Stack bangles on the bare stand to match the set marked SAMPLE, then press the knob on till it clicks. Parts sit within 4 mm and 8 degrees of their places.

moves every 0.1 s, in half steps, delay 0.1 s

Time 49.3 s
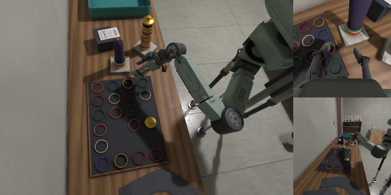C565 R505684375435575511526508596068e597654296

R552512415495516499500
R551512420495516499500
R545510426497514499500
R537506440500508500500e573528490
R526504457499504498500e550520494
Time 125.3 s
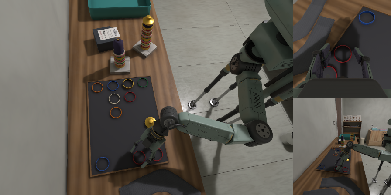C565 R509696268459576450432511573068e623657287

R500510500
R500504500
hold
R500500500500500500489
hold
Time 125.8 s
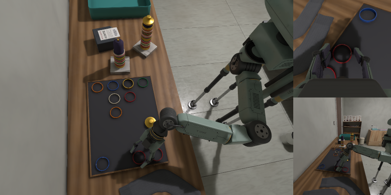C565 R508698268459576450432511573068e623658287

hold
hold
hold
R500500500500500500497
hold
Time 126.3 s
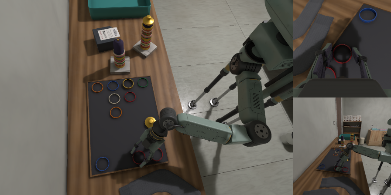C565 R508698268459576450432511573058e623658287

hold
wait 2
R501478502
R500456507
R493438532500502500500e489470504
R485428557500506500500e481468506
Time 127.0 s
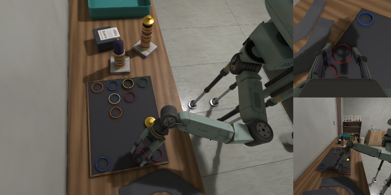C565 R508692270459576450432511573058e623656287

R480434578500510500500e473470509
R479446588500516500500
R476454595500522500500
R477458596501524502500
R477462596503524501500
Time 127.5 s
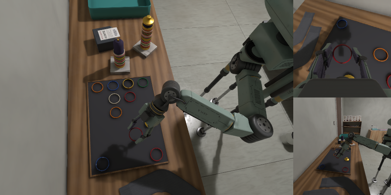C565 R503676293451576456444511582058e617647290

R476460599503524501500e468486512
R477462596503524501500
R475462597501526502500
R474460600501526502500
R476460599503524501500
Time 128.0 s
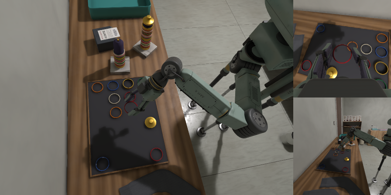C565 R497665320442576470464509593058e609642293

R477460596503524501500e457486522
R476460595501526502500e457486525
R477462596501526502500e456484528
R476460599503526501500e453484531
R477460596503524501500e453484534
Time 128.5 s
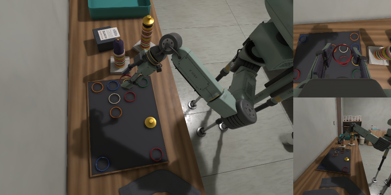C565 R491654348436576486487508599058e597637300

R477462596503524501500
R476460599503526501500
R475462597501524502500
R476464599501520502500
R476470599501516502500
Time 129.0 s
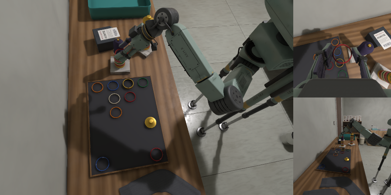C565 R485643375435576502510506599058e584632311

R478480594
R480494578e458492552
R488506551500502500500e472502532
R493514525
R498512508
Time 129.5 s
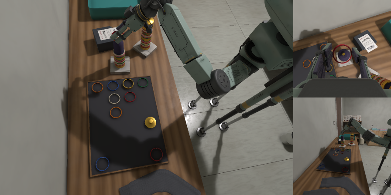C565 R480641395435576506516506599058e573628326

R499510503501500502500
hold
hold
hold
R500522500
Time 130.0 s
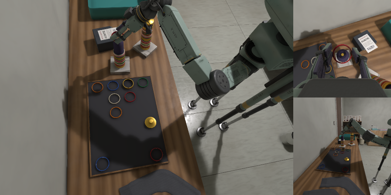C565 R480642396434575506516506599058e572629325

R500542500
R500552500
R502554499
R501564497
R499566498
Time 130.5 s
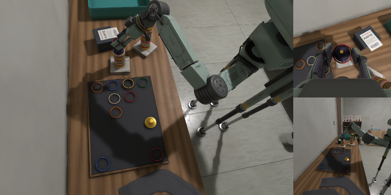C565 R480655396434575506516506599058e572633323

R501554502
R501536502
R500518500
R500510500502500499510
hold
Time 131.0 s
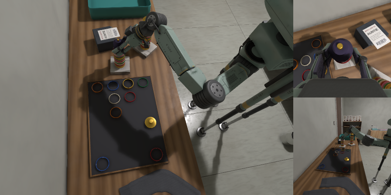C565 R480666396434575506516505599058e572639320

hold
hold
hold
hold
R520496495e507502492
R544492493e521498476
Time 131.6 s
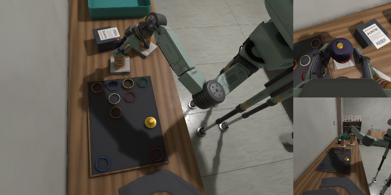C565 R480666396435576507516505599068e572639320

R565494485498498501500e532494468
R574502480497492499500e536494466
R560514480499482498500
R544524480499470498500
R530530480497464499500
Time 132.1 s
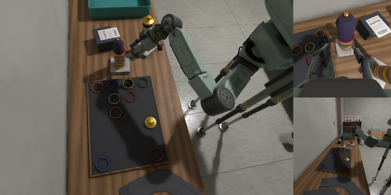C565 R497667391434575499506506600068e579638313

R524532482496462498500
R524532482498462497500
R522532483499464498500
R521532481497464499500
R521532481496464498500
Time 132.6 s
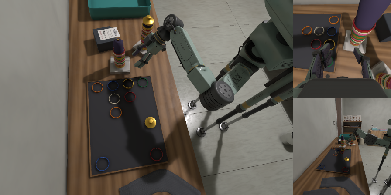C565 R504676385439576476471507595068e577634317

R523530480498464497500
R523530480498462497500e478506522
R523528480499464498500e480510518
R525528479499464498500e488492519
R530524476498466497500e498472517
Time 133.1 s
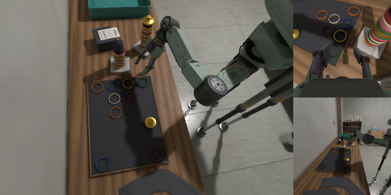C565 R510684380453576456440509580068e572634322

R532520475498472497500
R525514476499482498500
R521508481
R514504488
R508502493
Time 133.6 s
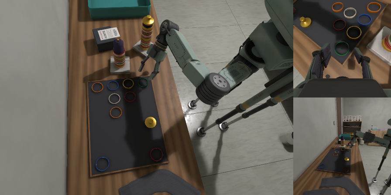C565 R517688373462576447427511568068e573631323

hold
hold
hold
R492508491
R485518481
R480530477
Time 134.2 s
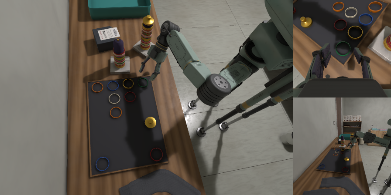C565 R517689372462576447428511568068e574631322

R480538477
R487536485
R495526496
R500516500
R501510502
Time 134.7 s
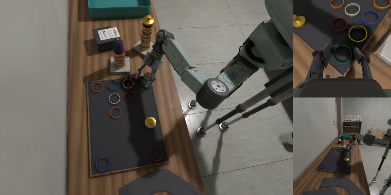C565 R513697368463576447427511568068e574635320

hold
hold
R500500500500500500488
hold
hold
